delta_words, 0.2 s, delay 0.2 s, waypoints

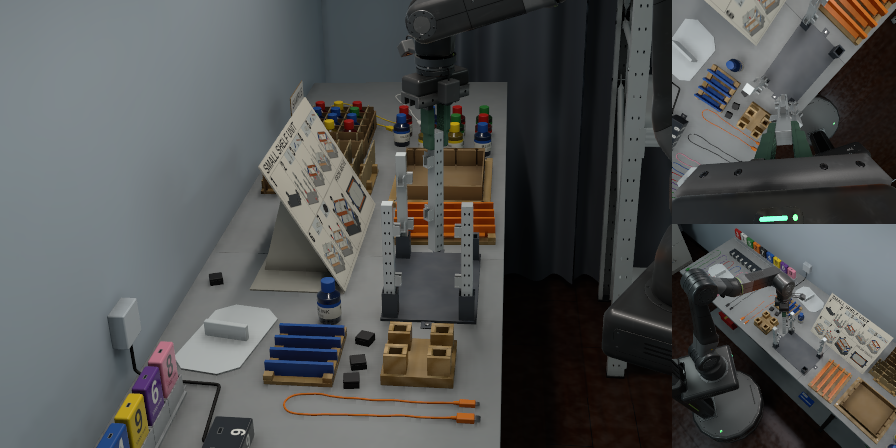R 140 593 1600, -1 100 0, 82 1 57, 20. Base. Camera 936, -2 42 91, 100 5 0

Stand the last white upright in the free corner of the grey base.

R right 41 away 97 ccw 18 close 20
